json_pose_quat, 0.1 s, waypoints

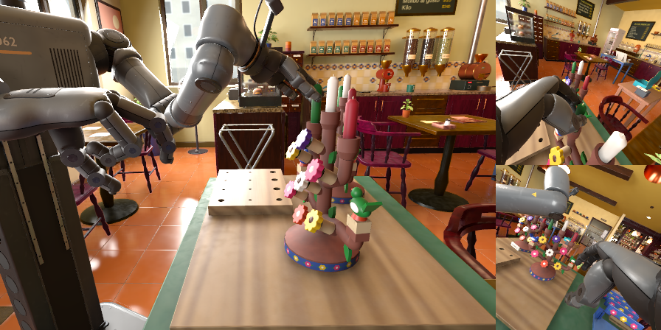R 568 -182 267, 28 45 -84, 72 49 50, 60, tips 17 9 123, 27 85 125, 6 85 125, -13 40 67. L 704 171 327, 74 20 -65, 21 -97 -6, 11, tips 17 -33 123, 25 -60 125, 6 -60 124, -14 -42 56. Base. Camera 824 -410 369, -41 86 -31, 91 42 -2
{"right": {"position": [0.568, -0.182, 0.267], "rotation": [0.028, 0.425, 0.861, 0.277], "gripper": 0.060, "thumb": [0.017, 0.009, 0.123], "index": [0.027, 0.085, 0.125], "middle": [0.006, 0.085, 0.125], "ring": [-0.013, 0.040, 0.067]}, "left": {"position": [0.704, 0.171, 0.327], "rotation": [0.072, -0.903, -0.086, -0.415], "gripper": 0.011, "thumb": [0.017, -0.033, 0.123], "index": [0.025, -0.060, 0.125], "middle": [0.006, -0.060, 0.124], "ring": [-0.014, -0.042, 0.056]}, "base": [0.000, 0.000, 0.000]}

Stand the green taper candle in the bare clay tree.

{"right": {"position": [0.568, -0.181, 0.267], "thumb": [0.017, 0.008, 0.123]}, "left": {"position": [0.706, 0.170, 0.310], "rotation": [0.068, -0.903, -0.087, -0.416], "gripper": 0.000, "thumb": [0.021, -0.062, 0.109], "index": [0.024, -0.045, 0.118], "middle": [0.006, -0.046, 0.117], "ring": [-0.013, -0.041, 0.057]}, "base": [0.000, 0.000, 0.001]}
